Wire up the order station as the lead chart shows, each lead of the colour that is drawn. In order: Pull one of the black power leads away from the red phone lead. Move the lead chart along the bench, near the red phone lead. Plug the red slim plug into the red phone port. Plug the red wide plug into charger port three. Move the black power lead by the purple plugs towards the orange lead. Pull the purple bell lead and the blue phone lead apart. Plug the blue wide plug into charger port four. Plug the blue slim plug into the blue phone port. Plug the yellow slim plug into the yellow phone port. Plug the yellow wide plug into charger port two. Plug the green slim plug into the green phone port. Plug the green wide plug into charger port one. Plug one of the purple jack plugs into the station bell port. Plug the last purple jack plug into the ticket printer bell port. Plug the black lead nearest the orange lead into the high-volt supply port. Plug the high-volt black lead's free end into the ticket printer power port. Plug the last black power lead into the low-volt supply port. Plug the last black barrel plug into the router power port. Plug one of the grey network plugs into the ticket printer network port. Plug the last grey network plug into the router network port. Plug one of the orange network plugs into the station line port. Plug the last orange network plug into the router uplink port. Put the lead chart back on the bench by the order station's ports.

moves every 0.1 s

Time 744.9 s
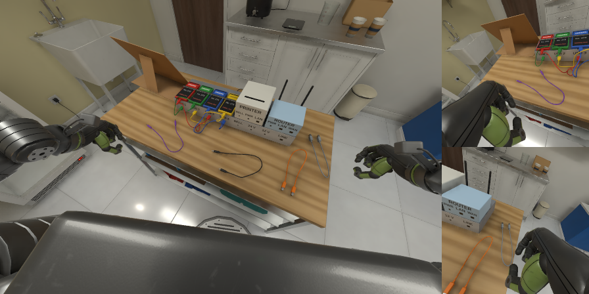C556 R599599300477596514552500586010t518530607i518564608m507544574r490540566l478539559e626534205 L415599320525597509533500405009t518470606i518436608m507457574r490460566l478461560e367556230 E507557

L500499499
hold
hold
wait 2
R499500501 L500500501
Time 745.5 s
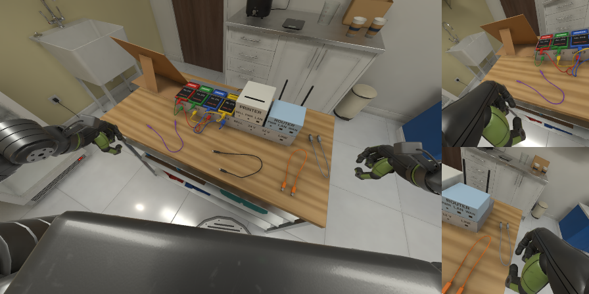C556 R599599300478597513552500585010t518530607i518564608m507544574r490540566l478539559e626534204 L415599320524597509532500405009t518470606i518436608m507457574r490460566l478461560e367556229 E507557

R499500502 L499501502
hold
hold
hold
hold
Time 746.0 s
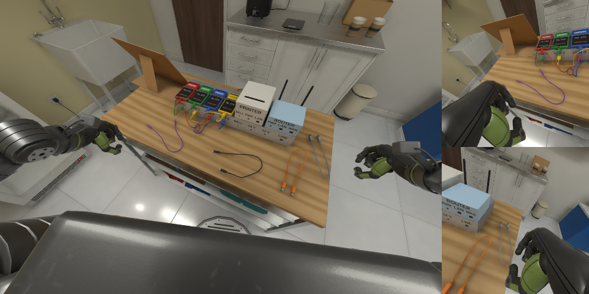C556 R599599300478597513552500585010t518530607i518564608m507544574r490540566l478539559e627534205 L415599320524597509532500405009t518470606i518436608m507457574r490460566l478461560e367556229 E507557

B499505500
B497513499
L498500500 B494523499
B492532499
